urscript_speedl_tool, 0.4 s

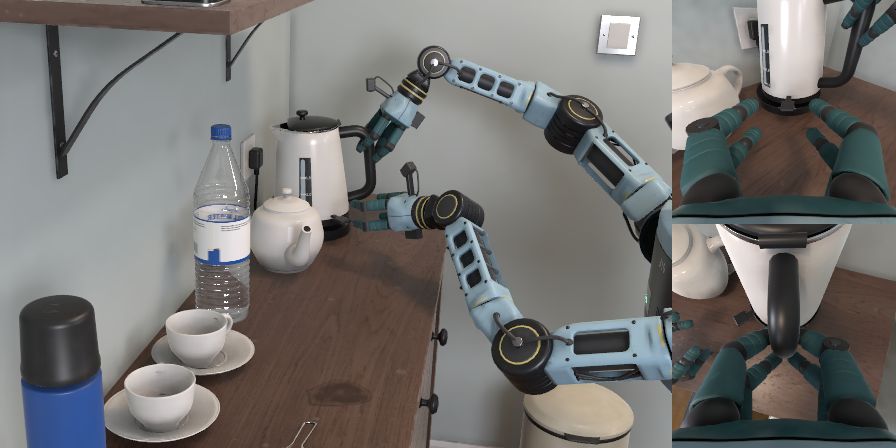R 84 457 1777, -55 83 -7, -10 2 99, 0, tips 19 -5 130, 19 6 131, -19 12 130, -19 -9 131. L 85 530 1606, -65 23 73, 75 0 66, 52, tips 19 34 131, 19 -34 131, -19 -34 131, -19 34 131. Camera 626, 1 33 94, 100 -3 0

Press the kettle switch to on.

speedl(in_tool([0.000, 0.000, 0.002, -0.02, 0.06, 0.02]), a=5) # right
rq_move(255) # right
set_thumb([0.000, 0.000, 0.000]) # right
set_index([0.000, 0.000, 0.000]) # right
set_middle([0.000, 0.000, 0.000]) # right
set_ring([0.000, 0.000, 0.000]) # right
speedl(in_tool([-0.005, 0.001, 0.024, 0.00, 0.00, 0.00]), a=5) # left
rq_move(136) # left
set_thumb([0.000, 0.000, 0.000]) # left
set_index([0.000, 0.000, 0.000]) # left
set_middle([0.000, 0.000, 0.000]) # left
set_ring([0.000, 0.000, 0.000]) # left
